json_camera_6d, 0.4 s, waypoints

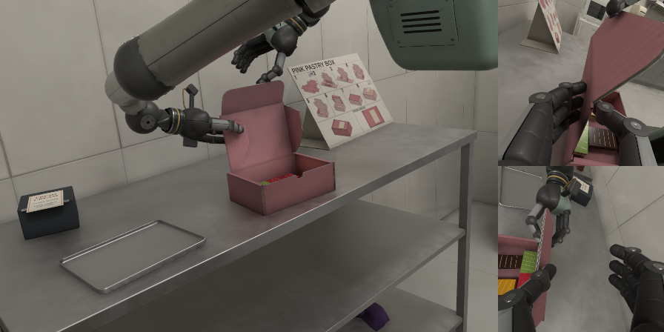R 7 -238 1191, -68 73 10, -56 -60 56, 72, tips 0 -43 145, 23 47 147, 0 47 147, -23 47 147. L -39 -87 1152, 83 9 55, 56 -8 -82, 4, tips 0 18 144, 23 -2 145, 0 -3 147, -23 -5 147. Base. Camera 1214, -10 -95 -29
{"right": {"position": [0.007, -0.238, 1.191], "rotation": [-0.471, -0.324, -0.820, -0.565, -0.603, 0.563], "gripper": 0.072, "thumb": [0.000, -0.043, 0.145], "index": [0.023, 0.047, 0.147], "middle": [0.000, 0.047, 0.147], "ring": [-0.023, 0.047, 0.147]}, "left": {"position": [-0.039, -0.087, 1.152], "rotation": [0.031, -0.993, 0.118, 0.560, -0.081, -0.825], "gripper": 0.004, "thumb": [0.000, 0.018, 0.144], "index": [0.023, -0.002, 0.145], "middle": [0.000, -0.003, 0.147], "ring": [-0.023, -0.005, 0.147]}, "base": [0.000, 0.000, 0.000]}

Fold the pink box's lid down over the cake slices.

{"right": {"position": [0.021, -0.193, 1.188], "rotation": [-0.597, -0.285, -0.750, -0.591, -0.476, 0.651], "gripper": 0.083, "thumb": [0.000, -0.053, 0.144], "index": [0.023, 0.047, 0.147], "middle": [0.000, 0.047, 0.147], "ring": [-0.023, 0.047, 0.147]}, "left": {"position": [-0.040, -0.088, 1.153], "rotation": [0.027, -0.992, 0.123, 0.560, -0.087, -0.824], "gripper": 0.000, "thumb": [0.000, 0.005, 0.139], "index": [0.023, 0.003, 0.143], "middle": [0.000, 0.005, 0.143], "ring": [-0.023, 0.007, 0.140]}, "base": [0.000, 0.000, 0.000]}
